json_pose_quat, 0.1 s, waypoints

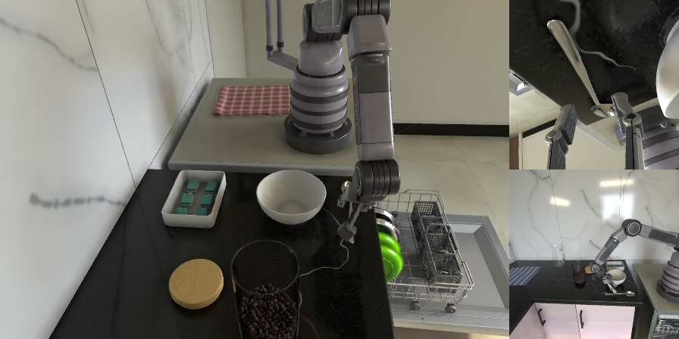R 237 340 943, -36 -45 -82, 64 -76 13, 35. Camera 736 704 1494, -46 -65 -60, -79 61 -6
{"arm": {"position": [0.237, 0.340, 0.943], "rotation": [0.162, 0.902, 0.308, -0.257], "gripper": 0.035}}

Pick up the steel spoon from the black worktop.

{"arm": {"position": [0.236, 0.340, 0.940]}}
